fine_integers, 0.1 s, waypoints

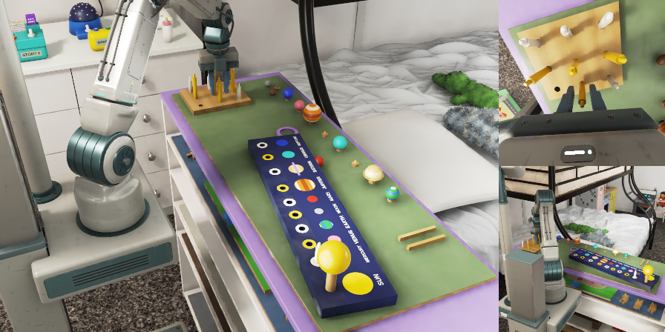R 465 350 66, 0 0 -100, 98 -20 0, 29. Base. Camera -49 -999 754, 34 76 -56, 91 -42 -1
46480,34972,6601,-24345,-19812,44,2916,0,0,0

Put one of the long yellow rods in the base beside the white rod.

46556,34878,5670,-24334,-19830,-58,2916,27,-1,6
